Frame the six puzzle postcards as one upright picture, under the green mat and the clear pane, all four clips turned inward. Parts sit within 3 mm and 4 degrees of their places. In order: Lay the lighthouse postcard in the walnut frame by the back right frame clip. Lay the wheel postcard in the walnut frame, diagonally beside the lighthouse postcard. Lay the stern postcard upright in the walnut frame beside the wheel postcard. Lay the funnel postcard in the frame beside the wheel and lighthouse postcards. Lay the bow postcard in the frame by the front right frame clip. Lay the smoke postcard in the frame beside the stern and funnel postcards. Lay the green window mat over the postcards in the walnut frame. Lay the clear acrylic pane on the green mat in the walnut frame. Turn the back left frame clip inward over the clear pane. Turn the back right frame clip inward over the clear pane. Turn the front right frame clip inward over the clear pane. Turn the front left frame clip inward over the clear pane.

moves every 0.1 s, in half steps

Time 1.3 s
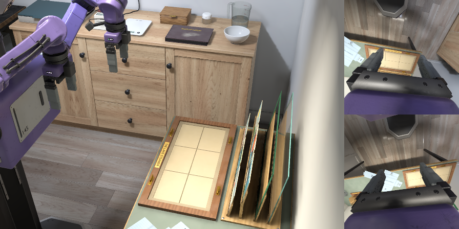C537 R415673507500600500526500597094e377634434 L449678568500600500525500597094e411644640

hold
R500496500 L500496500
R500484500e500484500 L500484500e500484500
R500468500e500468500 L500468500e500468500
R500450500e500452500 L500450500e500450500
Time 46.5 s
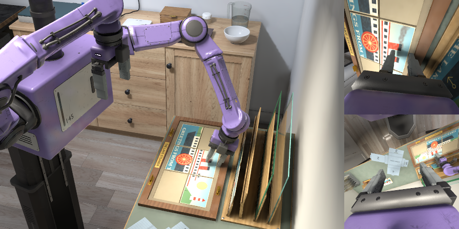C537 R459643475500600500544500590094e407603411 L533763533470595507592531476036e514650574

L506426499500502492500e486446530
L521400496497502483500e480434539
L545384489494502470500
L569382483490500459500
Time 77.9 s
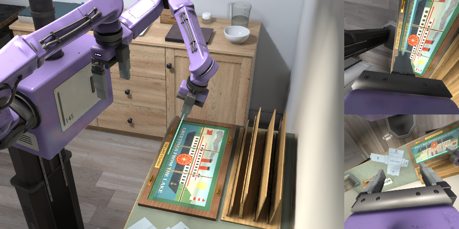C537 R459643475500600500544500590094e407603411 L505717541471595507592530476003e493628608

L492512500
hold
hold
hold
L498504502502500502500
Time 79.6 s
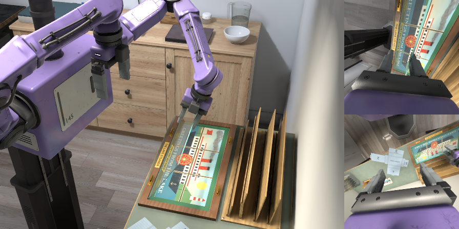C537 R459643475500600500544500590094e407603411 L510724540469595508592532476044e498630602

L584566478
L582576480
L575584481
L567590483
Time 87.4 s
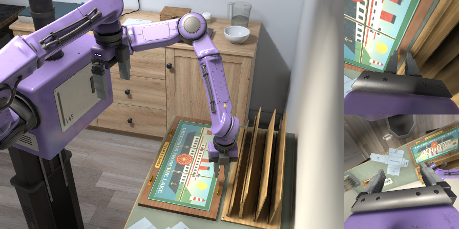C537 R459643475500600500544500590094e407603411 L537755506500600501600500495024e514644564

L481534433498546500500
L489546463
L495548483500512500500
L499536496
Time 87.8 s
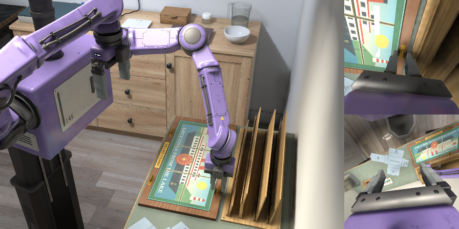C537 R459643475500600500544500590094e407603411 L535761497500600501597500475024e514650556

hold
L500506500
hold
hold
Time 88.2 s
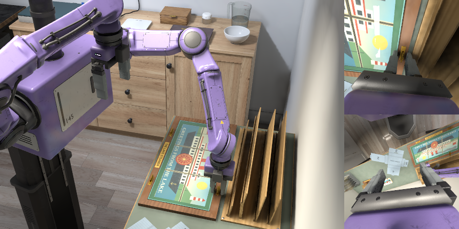C537 R459643475500600500544500590094e407603411 L535763497500600501597500474024e514652555

L502498500498498500491
L502498498496498501476
hold
L502498500498494502500
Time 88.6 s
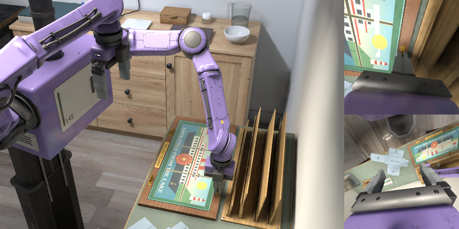C537 R459643475500600500544500590094e407603411 L535763497500600500597500475004e514652556

L502498500498468500500
L502498500498436500500e498490498
L502498500498398500500
L502498500498372500500
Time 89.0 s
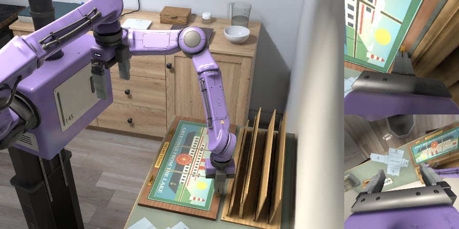C537 R459643475500600500544500590094e407603411 L535763497500600500600500509004e514651554

L502498500498356500500
L502498500498350500500e488468467
L502498500500354500500
L502498500500366500500
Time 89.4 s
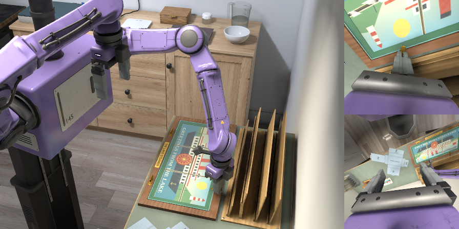C537 R459643475500600500544500590094e407603411 L535763497500600499564500577004e512646549

L502498500500392500500
L502498500500422500500
L502498500500454500500
L500498500500476500520
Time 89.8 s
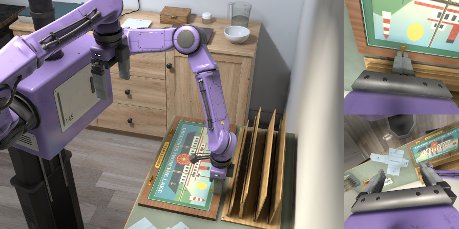C537 R459643475500600500544500590094e407603411 L535763497500600499526501597004e511643545

hold
hold
hold
L500500500
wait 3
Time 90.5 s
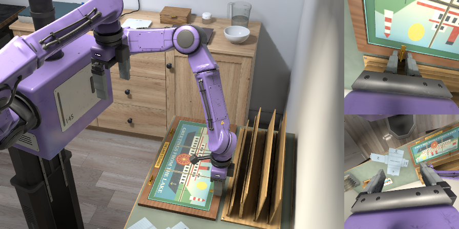C537 R459643475500600500544500590094e407603411 L535763497500600499524501597024e510643544

L500482500
L496464501502502500500
L483450505502514500500e494458519
L463450509502528500500e492452521
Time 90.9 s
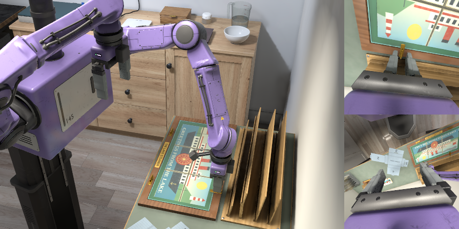C537 R459643475500600500544500590094e407603411 L534758497500600500527500596024e510640545

L433464517500552500500e491452525
L407480526500572500500e490454520
L383492531500590500500e489458516
L372498535500600500500e486462507
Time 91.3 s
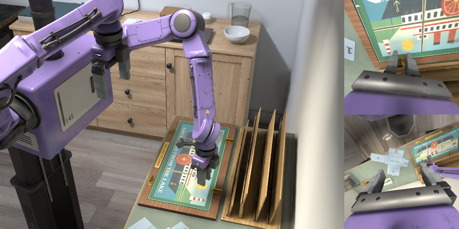C537 R459643475500600500544500590094e407603411 L520755501500600500560500580024e508632548

L366500536500606500500e484464499
L362500535500606500500e480466486
L362500535502606502500e478470477
L362500535502606502500e476474467
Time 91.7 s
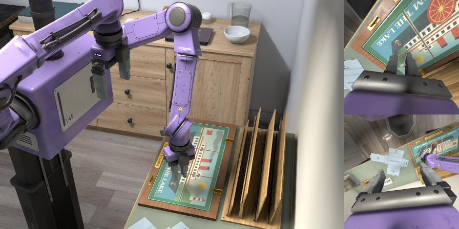C537 R459643475500600500544500590094e407603411 L499755507501600500594499534024e505626547

L368500536502602502500e477480463
L377502534500596500500e481490461
L401516527500576500500
L427532520500556500500
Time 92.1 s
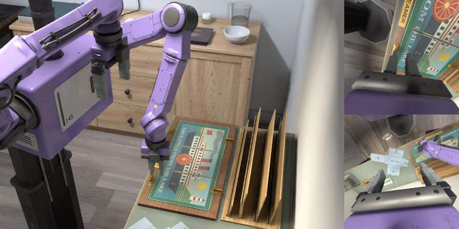C537 R459643475500600500544500590094e407603411 L481756512501600500599499485024e502624541

L457546512500534502500
L480550506
L493538503
hold
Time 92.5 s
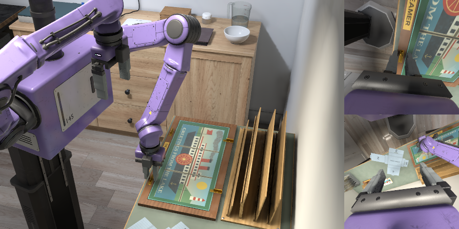C537 R459643475500600500544500590094e407603411 L477763513500600500597500474024e504631537

L500508500
hold
hold
hold
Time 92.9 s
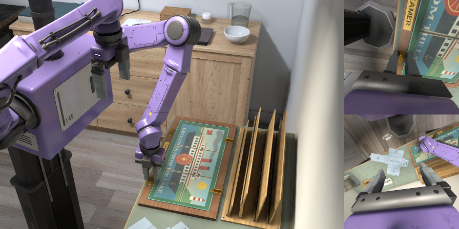C537 R459643475500600500544500590094e407603411 L477763513500600500597500474024e504633537

L500500498500500500491
L500500498500498498476
hold
L500500498500494498500
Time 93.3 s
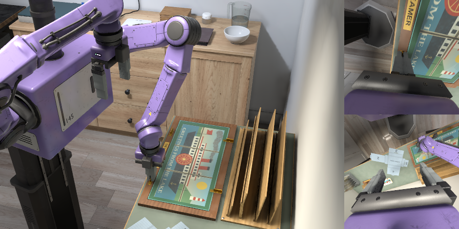C537 R459643475500600500544500590094e407603411 L477763512500600500597500475004e504633537

L500500498500468500500
L500500498500436500500
L500500498500398500500
L500500498500372500500
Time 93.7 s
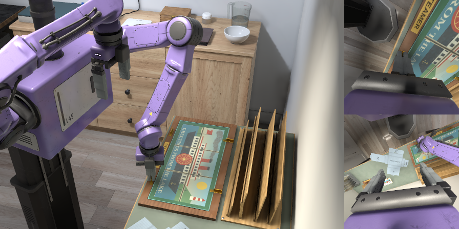C537 R459643475500600500544500590094e407603411 L477763512500600500600500509004e506634539

L500500498500356500500
L500500498500350500500
L500500498498354500500
L500500498498366500500e519526539
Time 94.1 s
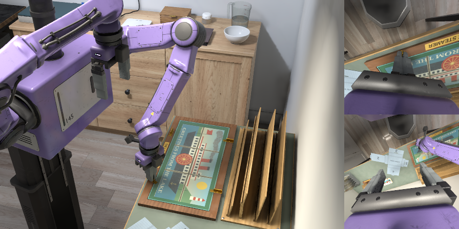C537 R459643475500600500544500590094e407603411 L477763512500600501564499577004e509638545

L502500498498392500500
L502500498498422500500
L502500498500454500500
L502500498500476500520
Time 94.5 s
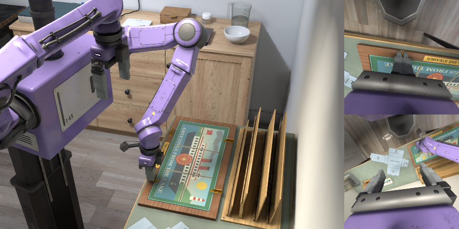C537 R459643475500600500544500590094e407603411 L477763512500600500526500597004e511641549

hold
hold
hold
hold
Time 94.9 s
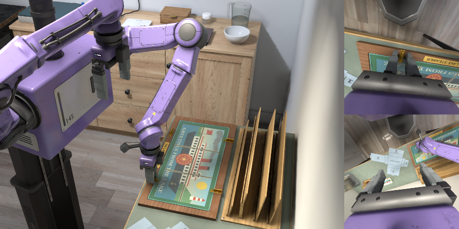C537 R459643475500600500544500590094e407603411 L477763512500600500524500597024e511641549

hold
L500480502
L502462502500502500500
L514448513500510500500
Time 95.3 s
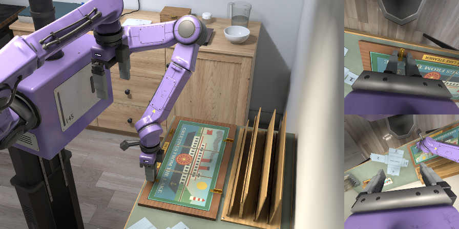C537 R459643475500600500544500590094e407603411 L477760512500600500524500597024e511639550

L527450528500522500500
L552466554500542500500e495454576
L575482574500560500500e495464597
L593494595500574500500e491470606
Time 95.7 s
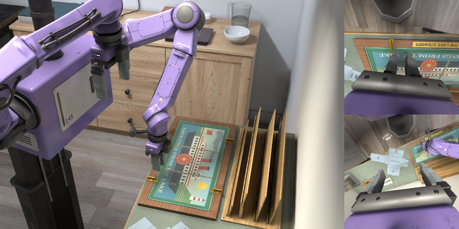C537 R459643475500600500544500590094e407603411 L485755520500600500545500589024e510631560

L599498606500582500500e483472611
L591498616500590500500e476472609
L576500626500594500500e470474606
L552500637502596498500e463472601
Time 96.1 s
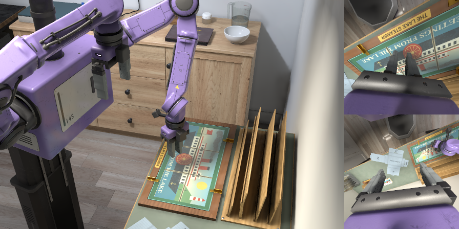C537 R459643475500600500544500590094e407603411 L499754538500600499581501559024e507627577

L529500647502596498500
L502500649502594498500
L482500649502592500500
L466500644502588500500
